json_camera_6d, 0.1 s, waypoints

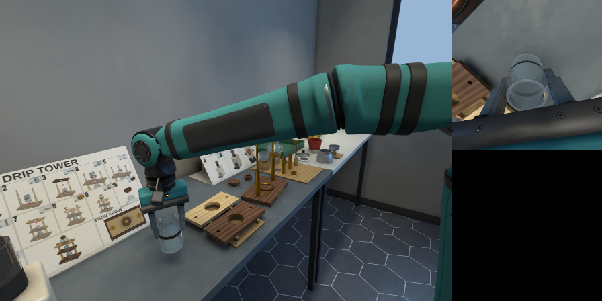R -147 204 538, 6 96 28, -91 17 -38, 56. Camera 443, -6 -96 -29
{"arm": {"position": [-0.147, 0.204, 0.538], "rotation": [0.410, 0.230, -0.882, -0.910, 0.170, -0.379], "gripper": 0.056}}

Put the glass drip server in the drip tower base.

{"arm": {"position": [-0.096, 0.125, 0.579], "rotation": [0.412, 0.235, -0.881, -0.909, 0.175, -0.378], "gripper": 0.047}}
